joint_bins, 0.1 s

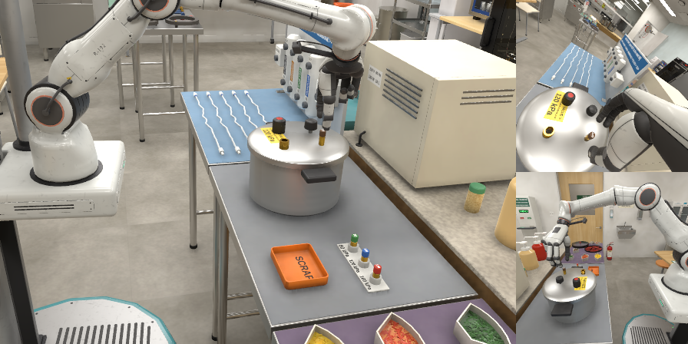R joints 11 37 65 10 94 -124, 716 13 259, 0 0 -100, 23 97 0, 54, tips 21 29 176, 34 104 178, 9 104 178, -14 57 94, -31 56 84. Torso joints 521. Base. Camera 333 -1186 735, 15 87 -46, 99 -15 5

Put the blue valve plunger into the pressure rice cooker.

132 128 127 128 128 130 101 128 128 128 128 128 128 128 128 128 128 128 128 128 128 128 128 128 128 128
